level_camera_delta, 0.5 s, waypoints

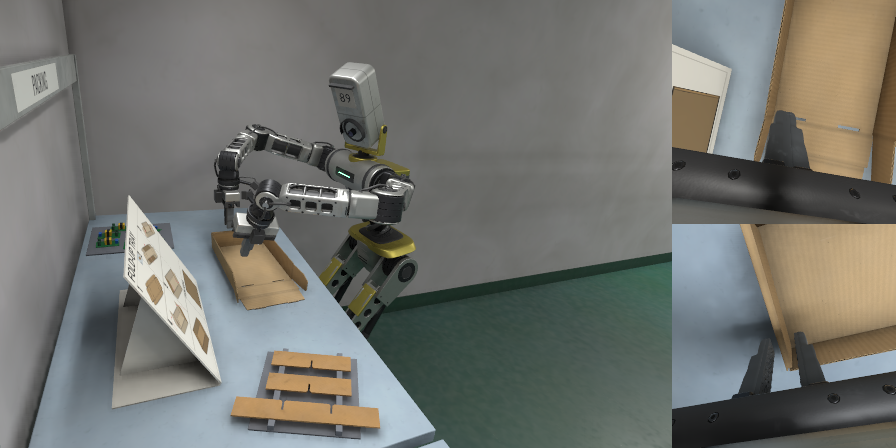R -307 527 1277, 0 100 0, 43 0 -90, 24. L -202 501 1023, -33 90 30, 89 18 42, 0. Base. Camera 615, 3 36 93, 100 -9 0

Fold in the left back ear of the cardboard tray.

R500501500499500500500 L502497479502501500500
